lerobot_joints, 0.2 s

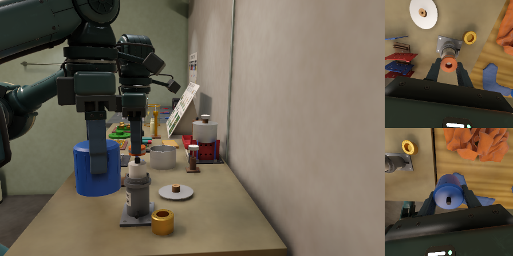R joints 121 55 -92 89 -72 113 -158, 447 -319 1055, 0 0 -100, 27 -96 0, 61. L joints 118 -9 -101 52 -59 95 -120, 483 -89 1011, 0 0 -100, 1 -100 0, 37. Torso joints 266. Base. Camera 541 -732 1181, 10 98 -20, 99 -10 2
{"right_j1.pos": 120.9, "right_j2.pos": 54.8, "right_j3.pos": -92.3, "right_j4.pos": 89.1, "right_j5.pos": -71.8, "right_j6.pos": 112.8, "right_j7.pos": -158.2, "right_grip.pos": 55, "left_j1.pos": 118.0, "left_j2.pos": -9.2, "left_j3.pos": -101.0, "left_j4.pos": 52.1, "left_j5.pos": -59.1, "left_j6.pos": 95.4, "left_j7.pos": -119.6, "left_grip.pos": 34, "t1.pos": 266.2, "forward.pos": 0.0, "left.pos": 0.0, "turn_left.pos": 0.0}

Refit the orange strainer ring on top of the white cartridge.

{"right_j1.pos": 120.9, "right_j2.pos": 54.8, "right_j3.pos": -92.3, "right_j4.pos": 89.1, "right_j5.pos": -71.8, "right_j6.pos": 112.9, "right_j7.pos": -158.2, "right_grip.pos": 47, "left_j1.pos": 118.4, "left_j2.pos": -9.1, "left_j3.pos": -102.8, "left_j4.pos": 53.0, "left_j5.pos": -57.7, "left_j6.pos": 93.9, "left_j7.pos": -119.6, "left_grip.pos": 32, "t1.pos": 266.1, "forward.pos": -0.2, "left.pos": 0.0, "turn_left.pos": 0.0}
